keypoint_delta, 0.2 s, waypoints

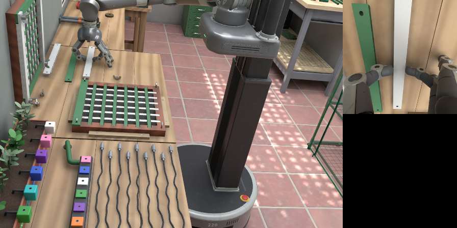R -296 803 1663, 1 100 0, 100 -1 10, 27, tips 0 -27 158, 30 104 172, 0 23 160, -30 100 174. Base. Camera 1600, 7 54 84, 99 -13 0

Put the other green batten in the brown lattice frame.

R501500500494500499503500501t500499500i500503498m500502500r500503498 B500500500
